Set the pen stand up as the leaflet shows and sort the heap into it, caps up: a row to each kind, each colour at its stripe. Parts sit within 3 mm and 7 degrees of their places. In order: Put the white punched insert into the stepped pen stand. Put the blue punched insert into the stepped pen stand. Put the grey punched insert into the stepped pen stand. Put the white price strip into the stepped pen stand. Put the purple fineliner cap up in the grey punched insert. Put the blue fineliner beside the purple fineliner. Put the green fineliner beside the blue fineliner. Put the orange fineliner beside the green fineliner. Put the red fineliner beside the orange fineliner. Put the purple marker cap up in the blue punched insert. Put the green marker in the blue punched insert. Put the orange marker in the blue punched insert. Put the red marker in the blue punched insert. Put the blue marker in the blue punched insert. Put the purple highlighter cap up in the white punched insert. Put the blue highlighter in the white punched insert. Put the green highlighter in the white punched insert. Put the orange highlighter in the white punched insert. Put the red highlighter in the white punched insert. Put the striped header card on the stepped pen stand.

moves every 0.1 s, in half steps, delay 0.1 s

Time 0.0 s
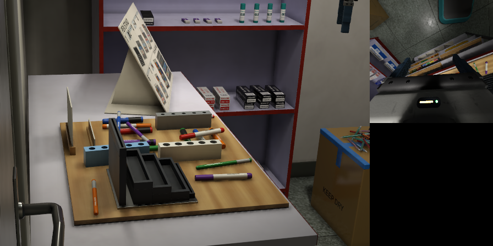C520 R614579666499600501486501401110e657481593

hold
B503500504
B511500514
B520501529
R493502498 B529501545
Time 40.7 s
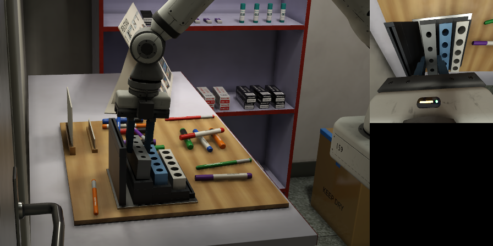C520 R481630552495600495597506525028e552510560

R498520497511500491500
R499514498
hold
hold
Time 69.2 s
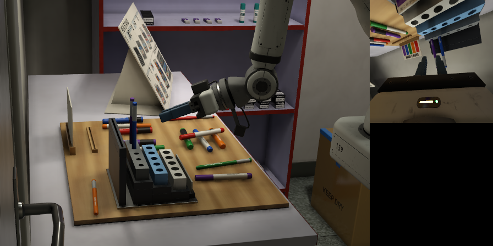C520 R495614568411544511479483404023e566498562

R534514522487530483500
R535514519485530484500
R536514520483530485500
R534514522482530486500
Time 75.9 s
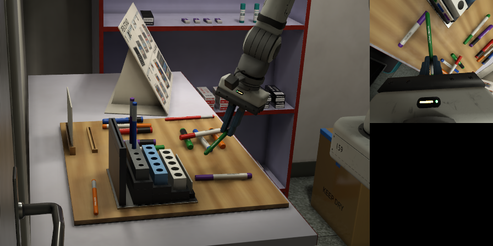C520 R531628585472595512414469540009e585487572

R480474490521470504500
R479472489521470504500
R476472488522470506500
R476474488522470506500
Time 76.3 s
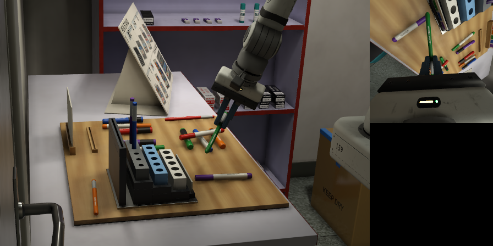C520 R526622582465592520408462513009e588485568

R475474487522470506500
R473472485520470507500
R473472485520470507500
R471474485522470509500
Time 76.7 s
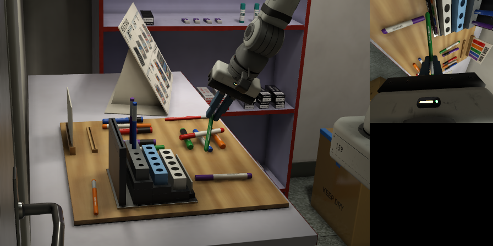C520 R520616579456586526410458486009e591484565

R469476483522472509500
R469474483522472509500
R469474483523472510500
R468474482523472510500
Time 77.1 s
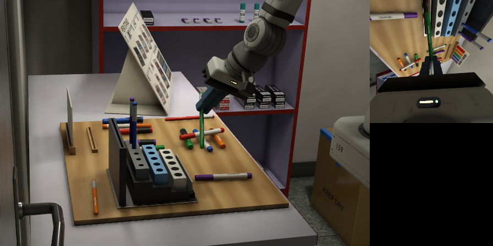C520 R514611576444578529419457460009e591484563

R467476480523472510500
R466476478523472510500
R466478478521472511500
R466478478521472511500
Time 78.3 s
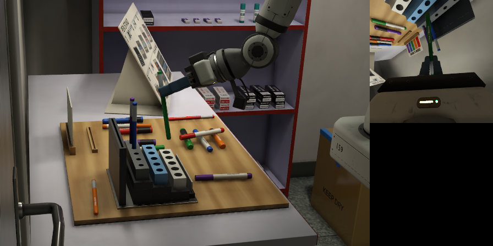C520 R491598561412545514474478406009e582488559

R470494475517470515500
R472498476517470515500
R473502478515470516500
R476506478512470516500
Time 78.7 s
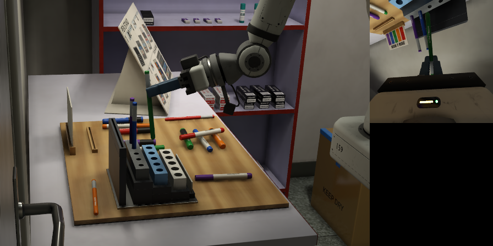C520 R484597556406533499497490401009e574492561

R481510482511470514500
R486514485510472513500
R491520489507478509500
R495522494504484505500
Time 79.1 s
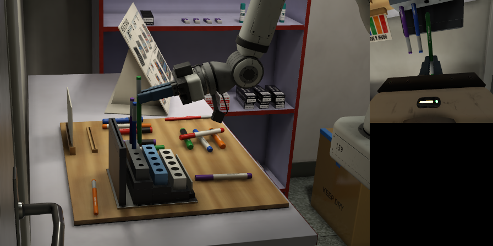C520 R480599552405524481519499402009e565498564

R498514497
hold
hold
R501500502500500500500
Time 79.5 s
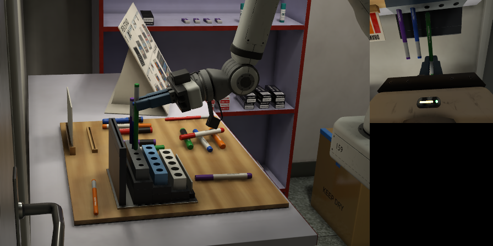C520 R480602551406523477524500403009e563500565

hold
R500502500
R502508499
R500514500
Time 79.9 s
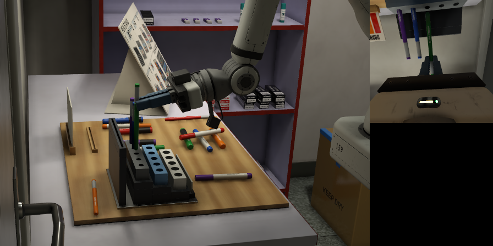C520 R480602551406523477524500403009e563500565

R500518500
R500522500
R500534500
R500542500
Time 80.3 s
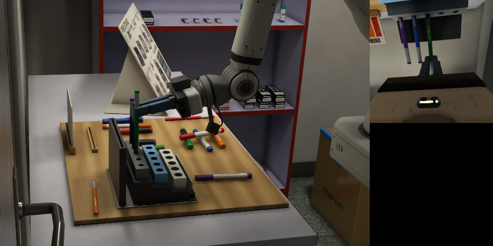C520 R480606551406523477524500403009e560503565

R500538500
R500530500500500500510
R500516500500500500506
hold
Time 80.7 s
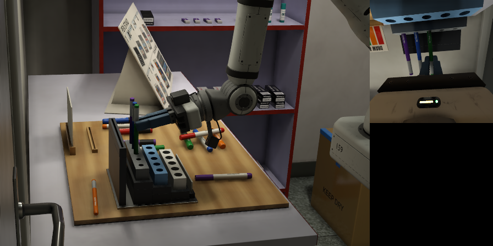C520 R480615551406523477524500403016e552510565

hold
hold
hold
hold
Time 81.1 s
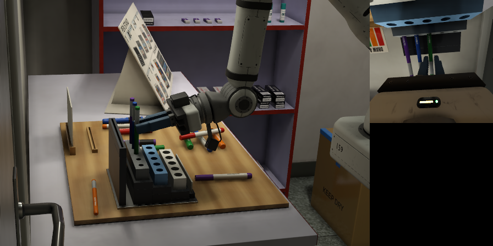C520 R480615551406523477524500403015e552510565

hold
hold
R521490504
R539478505500500497500
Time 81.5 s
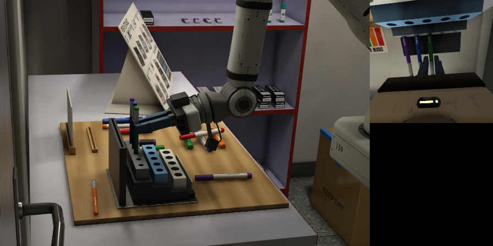C520 R480615551406523477524500403015e553509566

R538464493504500489500
R522458476509498478500
R502464463511498471500
R488474461513498467500
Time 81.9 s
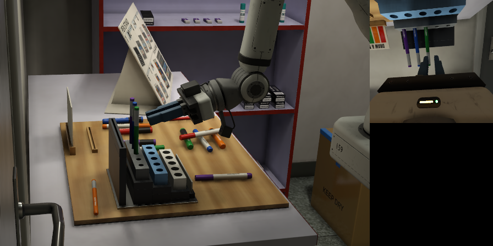C520 R486607548409535477525502403015e568496562

R477480457512500463500
R472482454512500463500
R469486450510500464500
R467494450509500463500
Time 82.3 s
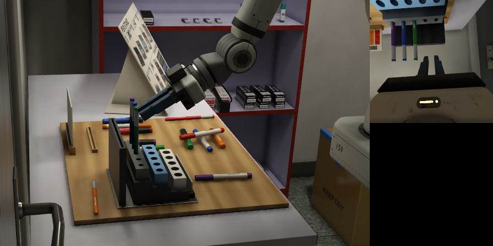C520 R481603538421559481526503403015e578491557

R465500451508502461500
R466506453509502463500
R469514456509502463500
R470522458508504464500
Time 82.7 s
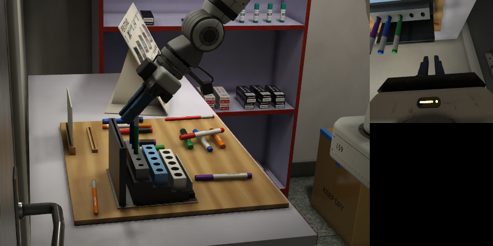C520 R473603528441580486526502403015e573494552

R472528461508504464500
R476532463506504462500
R478540469506504462500
R481546472508504464500
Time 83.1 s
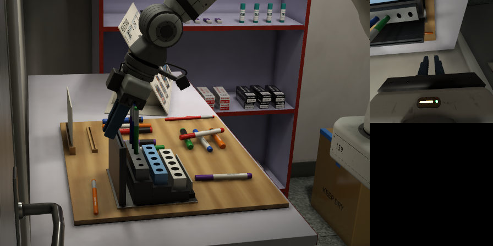C520 R467609519465593492523500403015e560505546

R484552477508504464500
R489558479506506465500
R492564483506506465500
R495570486508504464500
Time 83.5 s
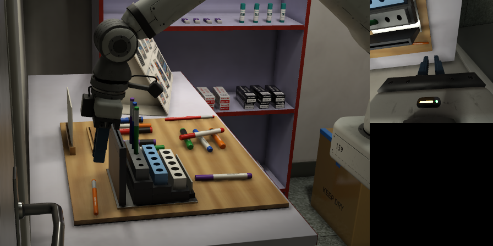C520 R464622514492600498519500402015e546524540

R497576490506504468500
R500576493505504474500
R502562499504502482500
R503546500503500490500
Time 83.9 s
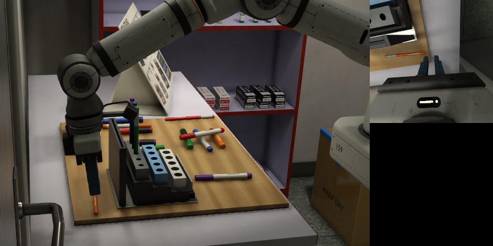C520 R463638512515599502516500401015e535545537

R501522502
R500506500499500498500
hold
hold
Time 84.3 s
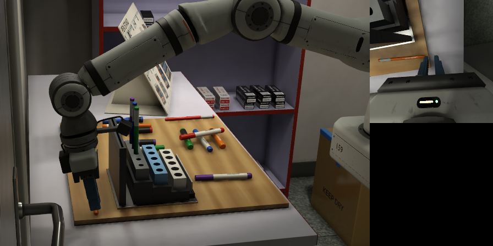C520 R463642512518598503516500401015e534549537

R502514499
R502530499500496500500
R502536499
R500528500
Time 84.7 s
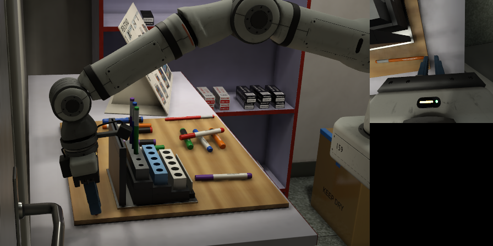C520 R464647512518598503518500402015e533552536

R501518504
R500510507
R499504511
R497500515
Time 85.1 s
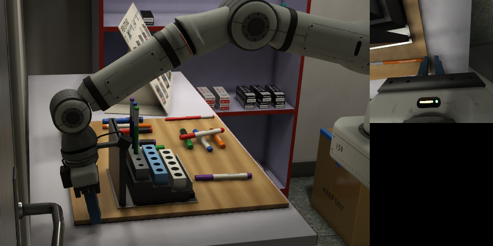C520 R464650513518598503518500402015e533553537

R496498521
R495498526
R495500529
R496500531
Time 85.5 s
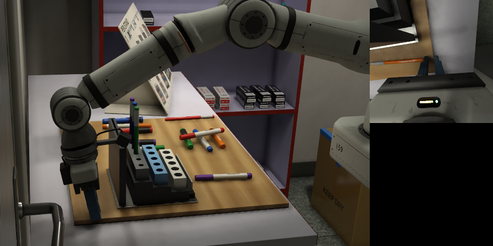C520 R463650518518598503518500402015e532552540

R494500532
R494500532
R495500529
R495498529
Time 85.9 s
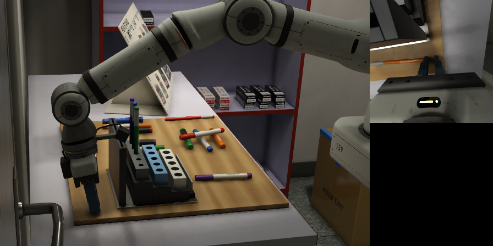C520 R461650525518598503518499402015e532551544

R495498529
R495500529
R496500521
R499500511
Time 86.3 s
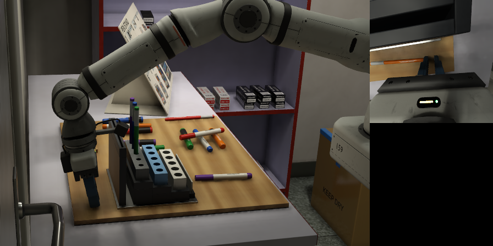C520 R460650530518598503518500402015e531551546

hold
hold
R497478500
R496460501500504500500
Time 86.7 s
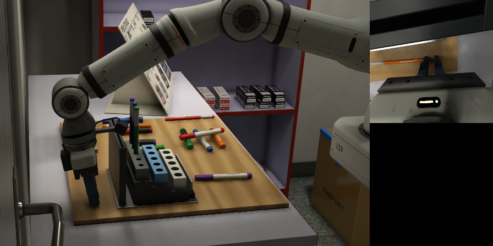C520 R460650532518598503518500402015e531551547

R500458503499516498500
R503470508498528497508
R503478513496534495500
R502478516495536494500
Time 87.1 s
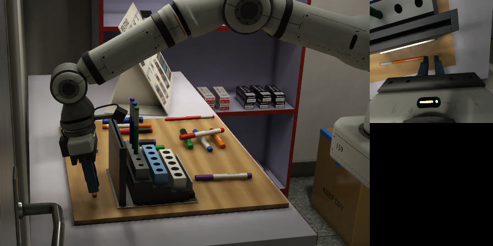C520 R460642533520598499503498400015e532547550

R500476520495536494500
R497476522498534494500
R495478529498534494500
R494478532496534495500
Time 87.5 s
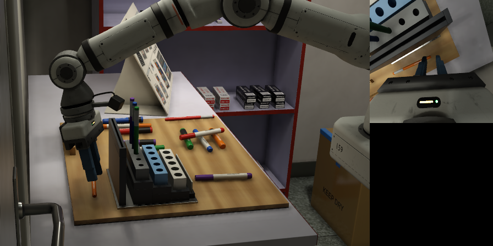C520 R460637538523597491476496403023e532545555

R492478536495534494500
R489480539495536494500
R487484543496536495500
R489486541496534495500
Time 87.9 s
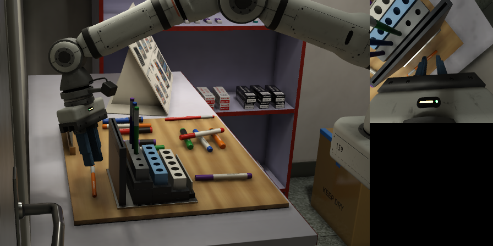C520 R458633546523595481451494413023e531545562

R487490543496534495500
R487496545496534495500
R487498543496534495500
R489500541496536495500
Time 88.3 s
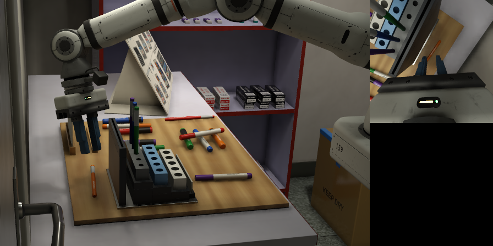C520 R455631555520594472430494429023e531546570

R491504537496536495500
R492506536496534495500
R493506530496534495500
R495506526495534494500
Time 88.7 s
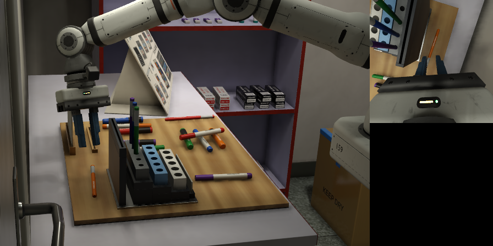C520 R453632564515592465413495450023e531547576

R499508521496536495500
R501510514496534495500
R505518509496530495500
R508528504498524497500
